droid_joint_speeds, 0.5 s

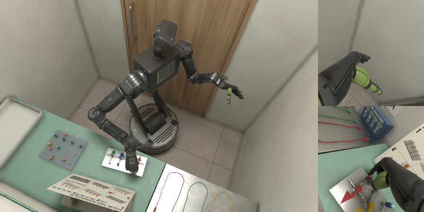R joints -23 65 24 112 42 -72 48, 394 -525 63, 0 0 -100, 82 -57 0, 1, tips 14 35 124, 18 58 126, 7 45 63, -10 43 56, -22 42 51. L joints 15 13 -3 130 -13 -87 98, 522 278 183, 82 -29 -49, -29 -95 9, 96, tips 15 12 123, 21 -106 124, 4 -106 125, -13 -107 122, -28 -104 102. Torso joints 471. Base. Camera 757 -723 1542, -35 36 -86, 68 73 3

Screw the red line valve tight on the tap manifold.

[1.20, -0.24, -0.98, -0.25, -0.55, -1.31, 1.42, 1.00, 0.000, 0.000, 0.000, 0.000, 0.000, 0.000, 0.000, 0.000, 0.000, 0.000, 0.000, 0.000, 0.000, 0.000, 0.000, 0.01, 0.00, -0.01, 0.00, -0.01, -0.01, 0.00, 0.00, 0.000, 0.000, 0.000, 0.000, 0.000, 0.000, 0.000, 0.000, 0.000, 0.000, 0.000, 0.000, 0.000, 0.000, 0.000, -0.002, 0.000, 0.000, 0.000]
